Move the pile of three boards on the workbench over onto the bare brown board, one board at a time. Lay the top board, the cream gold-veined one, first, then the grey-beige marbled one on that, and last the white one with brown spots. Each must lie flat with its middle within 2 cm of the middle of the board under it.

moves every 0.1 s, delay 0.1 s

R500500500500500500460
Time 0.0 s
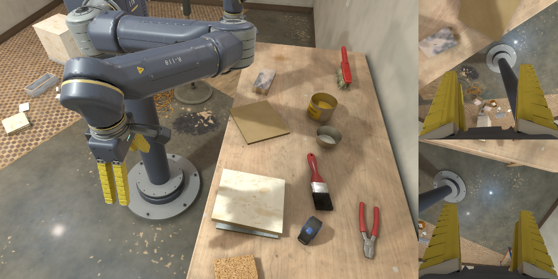C549 R456620333500600500486500401110e514577395 L520634473500600500437500422110e540574557

R499497493497500500460
R497493483491500500460
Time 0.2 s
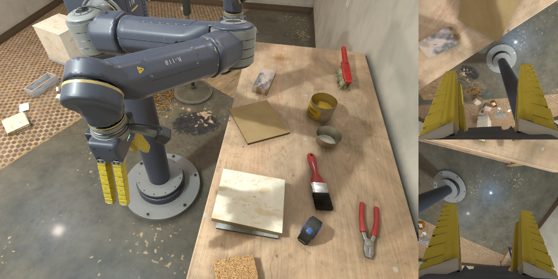C549 R456619333500600500486500401110e514577395 L520634473500600500437500422110e540574557

R496490473485500501500
R496489466482499502460
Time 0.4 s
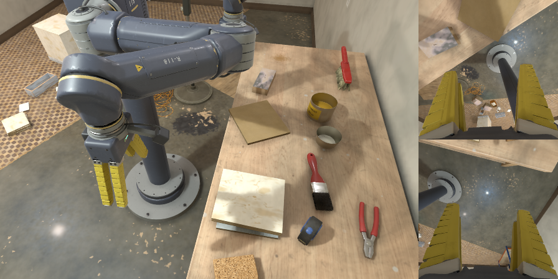C549 R456618330500600495486495401104e514578394 L520634473500600500437500422110e540574557

R497491463480498504460
R497493464480496505460
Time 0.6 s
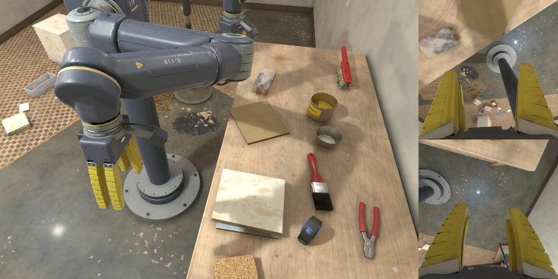C549 R455615321498598480487479403073e514583392 L520634473500600500437500422110e540574557

R499496467480495506460
R501498469481494506460
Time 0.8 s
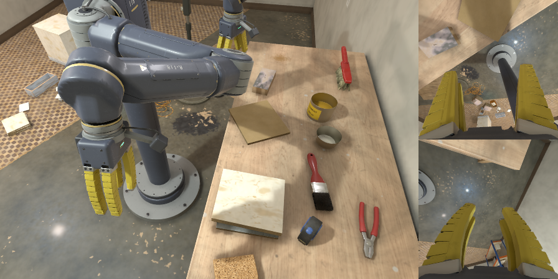C549 R454614314495594466491466406046e513592390 L520634473500600500437500422110e540574557

R502500471481493507461
R502502473482492508500
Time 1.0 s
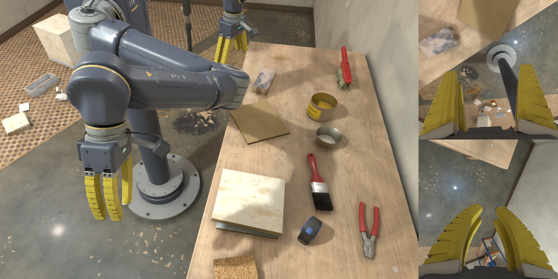C549 R454614308492588454497454411018e511603389 L520634473500600500437500422110e540574557

R503504476482492509500
R504505479483492509500
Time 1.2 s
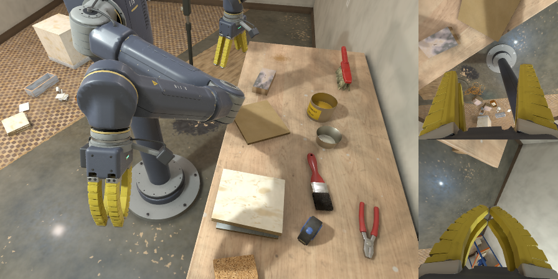C549 R455614303490582443505443418000e509614388 L520634473500600500437500422110e540574557

R505505481483491510500
R505506483483491510500
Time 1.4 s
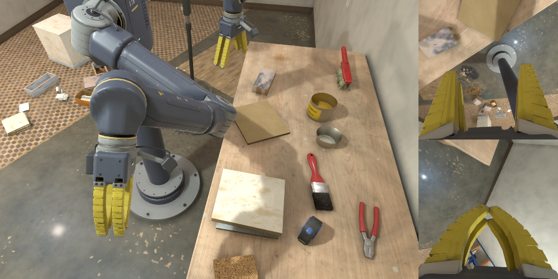C549 R456615298488573433514435426000e504627387 L520634473500600500437500422110e540574557

R506507485484491510500
R507507486484491510500
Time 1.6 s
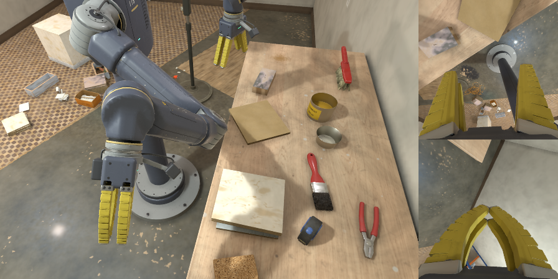C549 R457616296488566426521429433000e498640387 L520634473500600500437500422110e540574557

R507508487484491510500
R507509489484491510500
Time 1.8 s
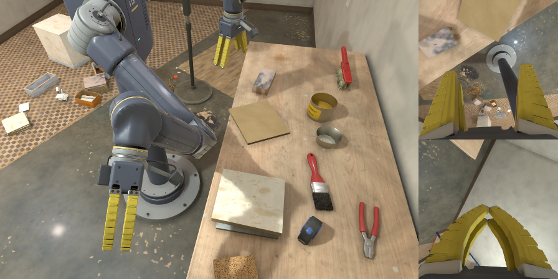C549 R458618292488555417533423445000e490652388 L520634473500600500437500422110e540574557

R507508491484491510500
R507508492484490511500
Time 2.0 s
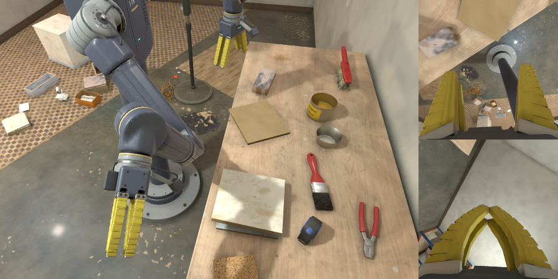C549 R460620290490544411542421456000e480663389 L520634473500600500437500422110e540574557

R508509493484490511500
R508510494484491511500
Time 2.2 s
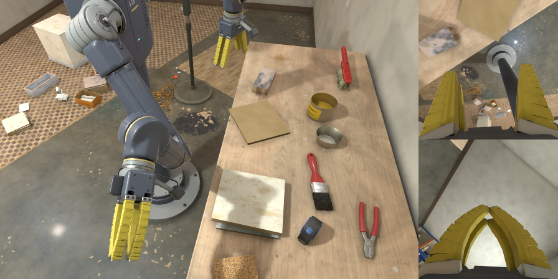C549 R461621288493533406551420468000e469672390 L520634473500600500437500422110e540574557

R508510495485491510500
R508509496485491510500
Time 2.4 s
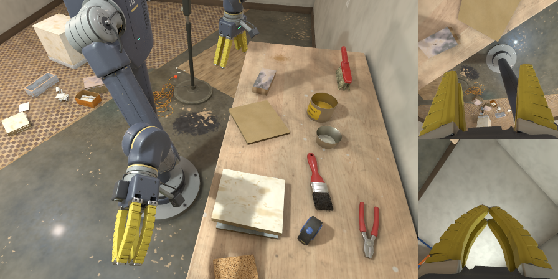C549 R463623287496522403558421480000e459679393 L520634473500600500437500422110e540574557

R509509497484491511500
R509509499484491511500 L500500500500500500460
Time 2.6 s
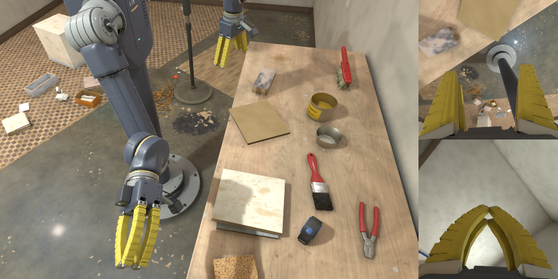C549 R465625286501512401565424491000e449685395 L520634473500600500437500422110e540574557

R509509499484490511500 L500500499500500500460
R508509500484490511500 L501501496499499500460
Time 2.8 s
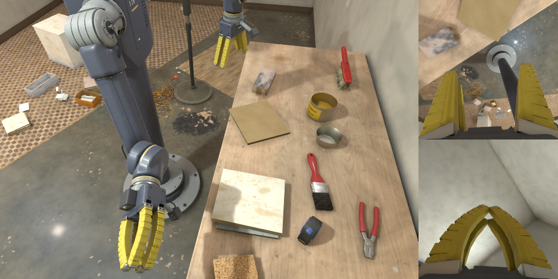C549 R467627286507501400571430504000e439689397 L520634473500600500437500422110e540574557

R509510501484491511500 L502503492498498500460
R509509502485491511500 L503505488497496500460
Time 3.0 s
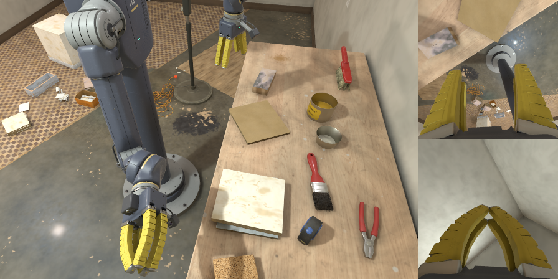C549 R468629286514491401576437516000e428691398 L521634472500600499438499422091e540574557

R510509502485490511500 L503506484495495501460
R509509502484490511500 L504507479494494501460
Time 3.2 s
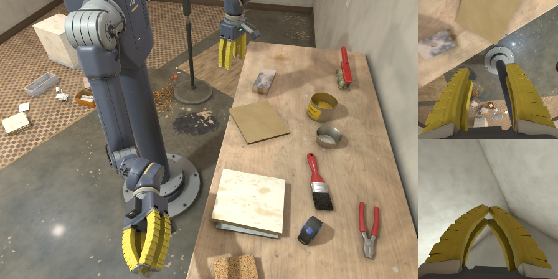C549 R470631286519485403578443524000e420693400 L521635470500600498439498420072e540576556

R510509504484491511500 L506508475493493501460
R510510505485491511500 L506510471492492501460
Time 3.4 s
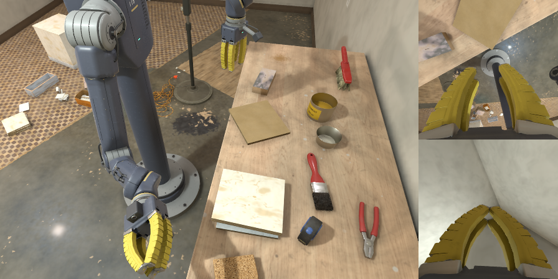C549 R472633287529474408581455538000e413693400 L522637465499600492444493418037e541579555

R510509505485491511500 L506511469490490501469
R509509505484490511500 L507512466489489501500e500530488
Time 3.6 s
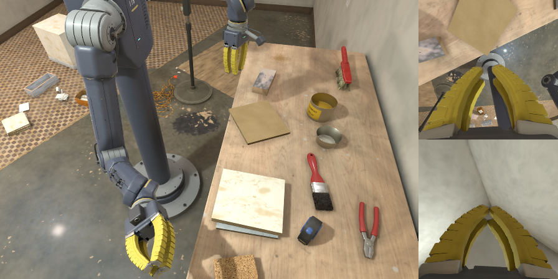C549 R474635288537467413581466547000e408693401 L523639459499599487449488415010e541583552

R510509506484490511500 L508513463489489501500e499532486
R510509507485491511500 L509513461488489501500e498533484
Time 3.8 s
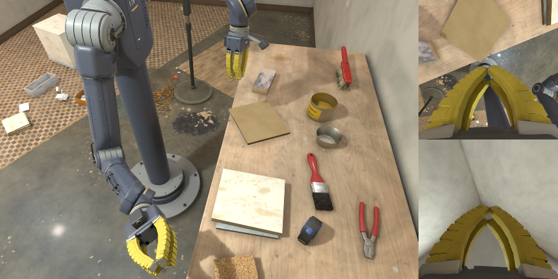C549 R476637289545461420580478556000e405693402 L525641452499598479456481412000e541588550

R511509508485491511500 L509514459488488501500e496533483
R511509508485491512500 L510515458487487501500e495534482
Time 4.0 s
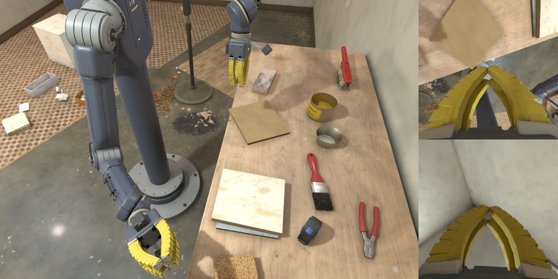C549 R478639291553457427578490562000e403693402 L527644444500596471463474411000e540595546

R510509508485491512500 L509515456487487500500e493535481
R510509509485491512500e493496491 L510515456486486500500
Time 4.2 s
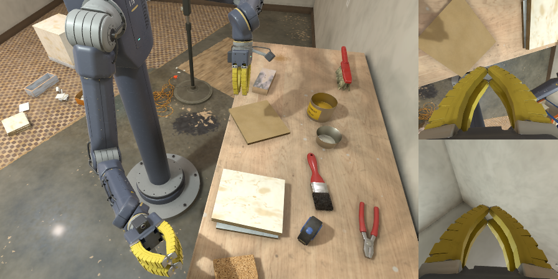C549 R481641292561454435574503567000e402693401 L529647435502593464472466410000e539602542

R511510510485491512500e493495490 L510515455486486501500
R511510510486491512500e490493487 L511515455486486501500
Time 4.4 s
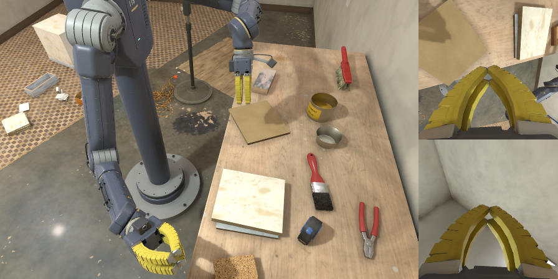C549 R483643294569453444569517571000e400692400 L531650426505589456481457412000e538609538

R511509511486491513500e488492484 L510515455486487501500
R511509511486491513500e487490483 L509514456486487501500
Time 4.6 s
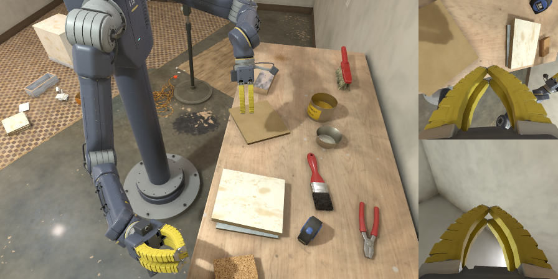C549 R485644296576454453562529572000e399691397 L533653417509585448490449414000e535616533

R511509511485491513500 L510514457487487501500
R511509511485491513500 L510514459488487501500e485521476
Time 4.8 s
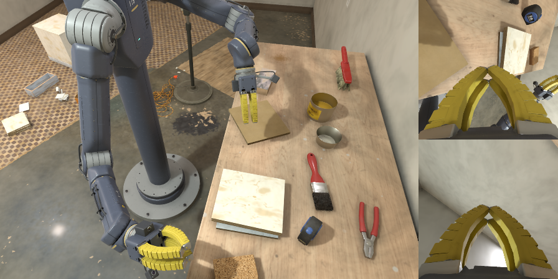C549 R487646299582457463555542572000e396689394 L535656408513580442498442419000e532623528

R511510512486492513500 L509513460488487500500e488511478
R512510512486492513500 L508512463488488500500e490504479
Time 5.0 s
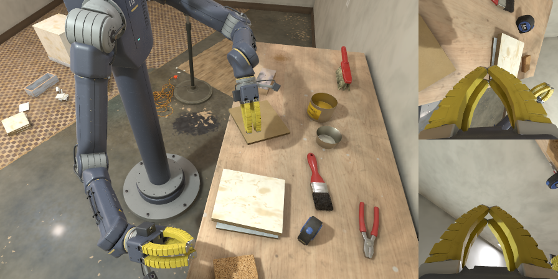C549 R490648301588462472546555570000e394687391 L537659399517576437506435424000e529628523

R512510513486492513500 L507511465489489500500e490503479
R512509512486492514500 L508511468490490500500e489505479
